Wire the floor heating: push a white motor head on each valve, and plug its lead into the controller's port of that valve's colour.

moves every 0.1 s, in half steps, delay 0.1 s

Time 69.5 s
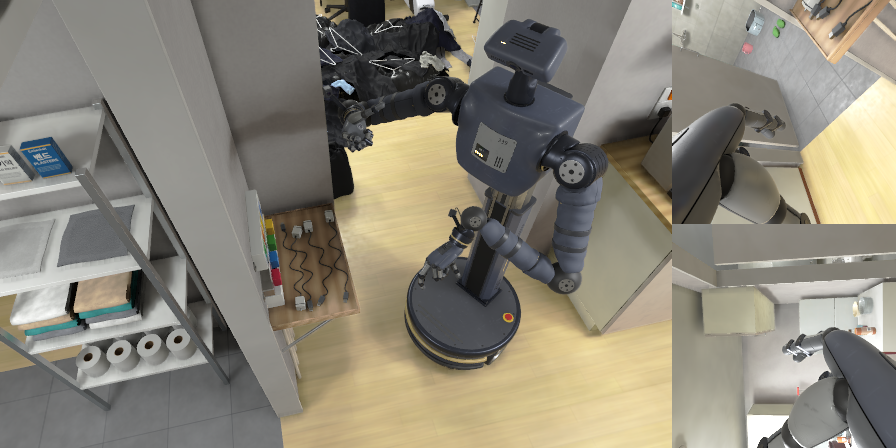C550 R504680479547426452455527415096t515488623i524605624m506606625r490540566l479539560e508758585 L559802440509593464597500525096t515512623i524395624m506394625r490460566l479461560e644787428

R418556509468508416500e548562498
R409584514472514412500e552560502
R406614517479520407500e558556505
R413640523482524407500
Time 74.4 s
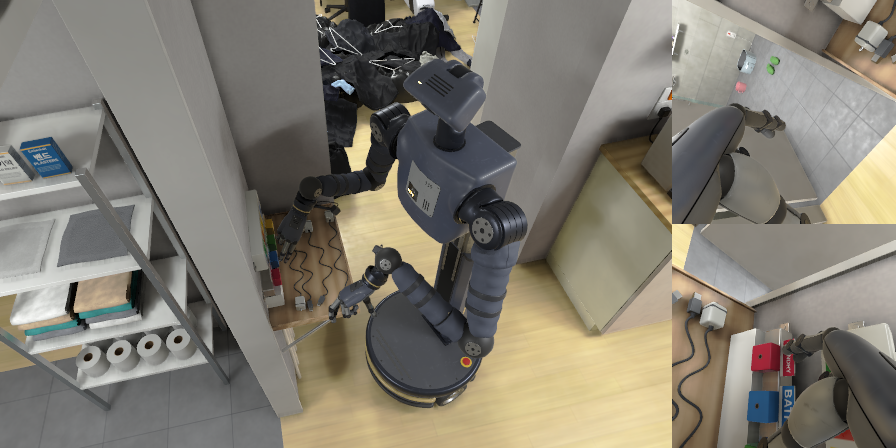C550 R440802485465593513466500406096t515488623i524605624m506606625r490540566l479539560e519793548 L488802415500593463600500500096t515512623i524395624m506394625r490460566l479461560e565787383

L503498504 B500500427
B501500428
L498500499 B501500431
B500500437
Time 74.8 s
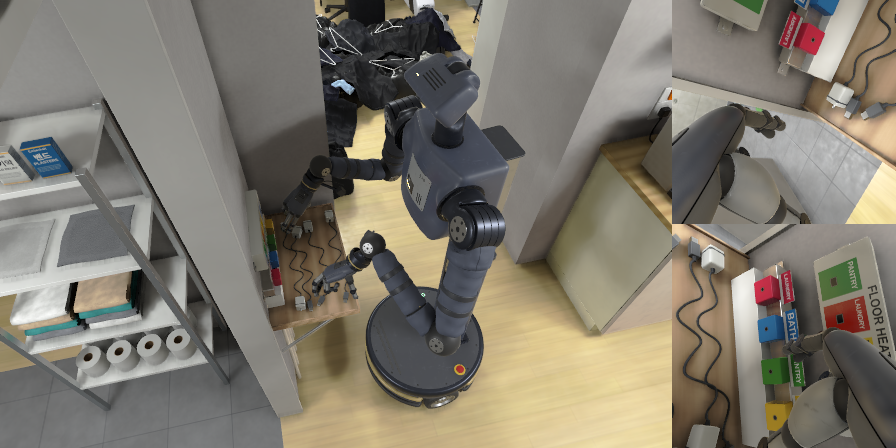C550 R445802514468593521446500416096t515488623i524605624m506606625r490540566l479539560e535793557 L476802435491593463597500478096t515512623i524395624m506394625r490460566l479461560e544787386

B500500445
B500500456
R500500498 L502500498 B500500467
R498500496 B500500480
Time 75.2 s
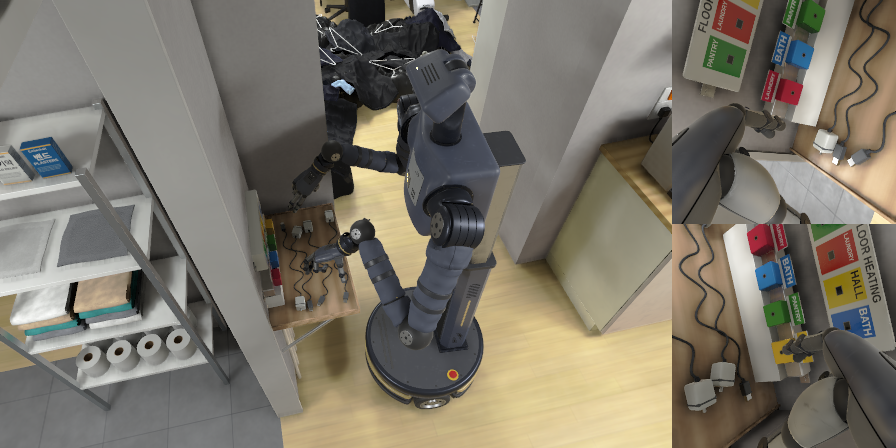C550 R452802533472593525433500426096t515488623i524605624m506606625r490540566l479539560e547793561 L470802450486593465593500463096t515512623i524395624m506394625r490460566l479461560e531787391

L500500496
hold
hold
hold
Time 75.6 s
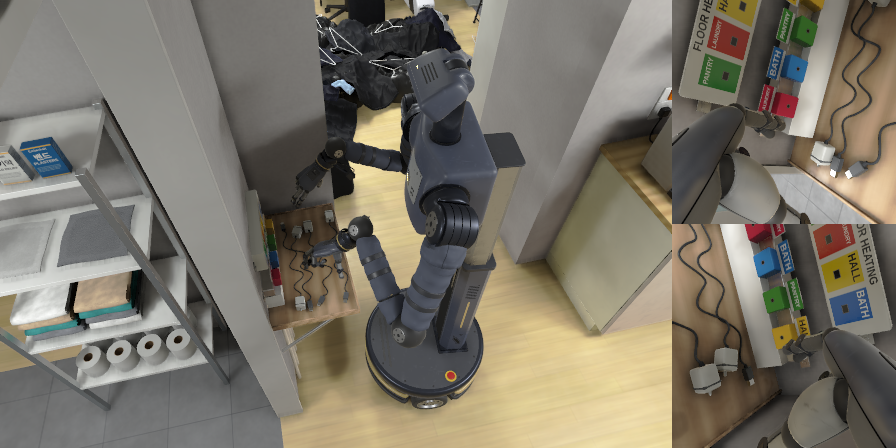C550 R453802535473593526431500427096t515488623i524605624m506606625r490540566l479539560e548793561 L470802452485593466592500460096t515512623i524395624m506394625r490460566l479461560e530787391

R500500500
hold
hold
E498503
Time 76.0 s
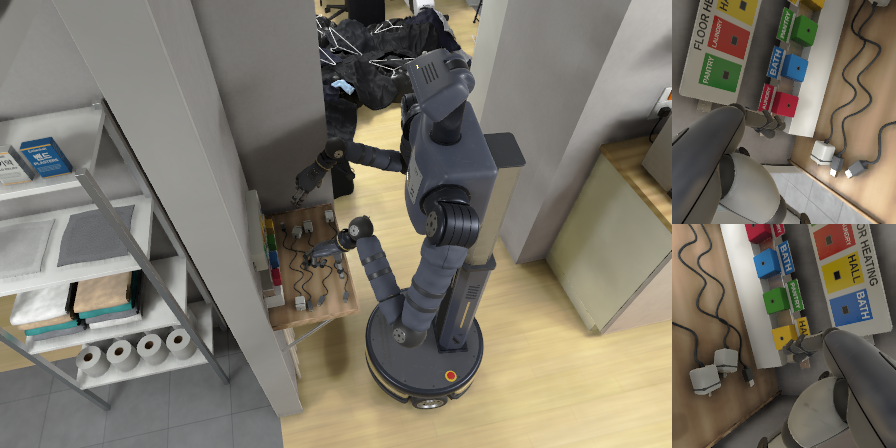C550 R453802535473593526431500427096t515488623i524605624m506606625r490540566l479539560e547793561 L470802452485593466592500461096t515512623i524395624m506394625r490460566l479461560e530787391

E486521
E467549
E450573
E447579
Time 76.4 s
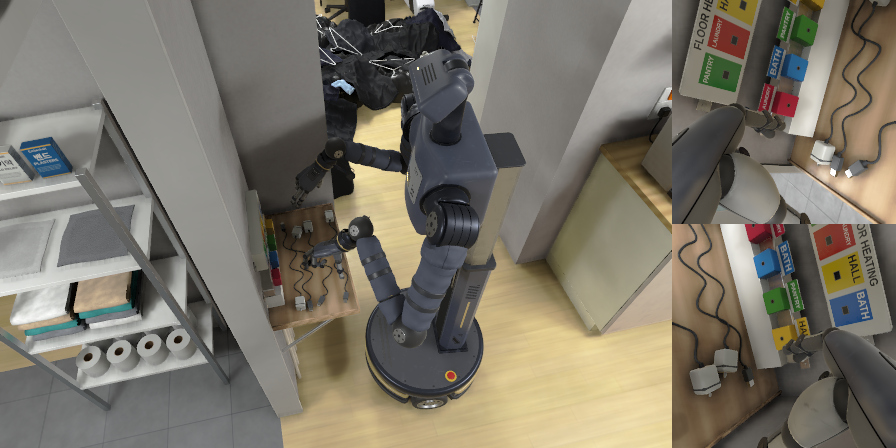C550 R453802535473593526431500427096t515488623i524605624m506606625r490540566l479539560e547793561 L470802452485593466592500461096t515512623i524395624m506394625r490460566l479461560e530787391

E459561
hold
hold
hold
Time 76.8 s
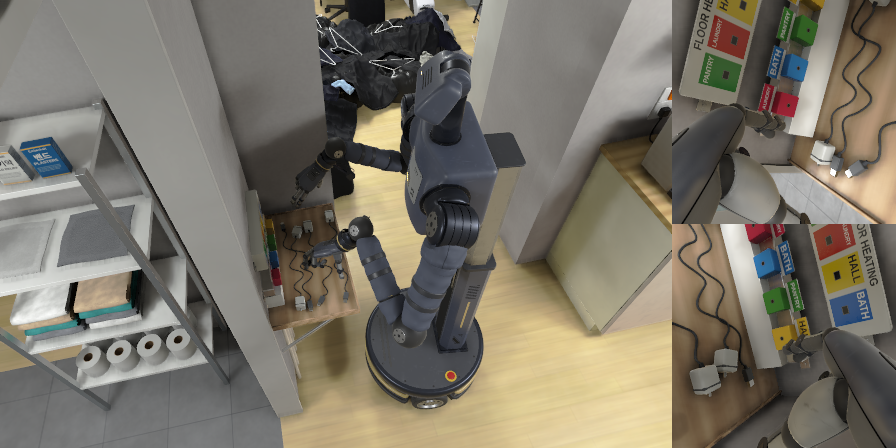C550 R453802535473593526431500427096t515488623i524605624m506606625r490540566l479539560e547793561 L470802452485593466592500461096t515512623i524395624m506394625r490460566l479461560e530787391

hold
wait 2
Rt500501500i500499500m500499500 Lt500499500i500501500m500501500
Rt500509501i500488501m500491500 L492506499498498500500t500491501i500512501m500509500
Rt500512501i500485501m500488500 L484514499492494499500t500489501i500515501m500512500
